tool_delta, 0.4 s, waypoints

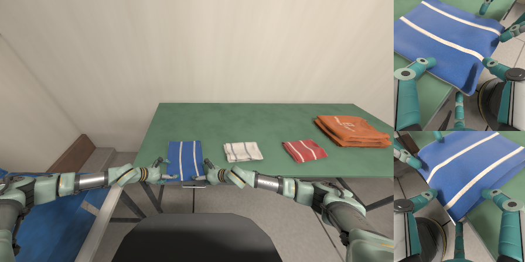R 23 656 372, -61 67 43, 77 37 52, 94, tips 0 -56 146, 48 28 147, -48 27 147. L -147 652 376, 61 67 43, 77 -37 -52, 98, tips 0 57 147, 49 -29 147, -50 -29 147. Base. Head 0 42. Camera 1464, 0 67 74, 100 0 0

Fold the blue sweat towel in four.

R510484522500500500501t500500500i500500500m500500500 L510516522500500500499t500500500i500500500m500500500 B500500500
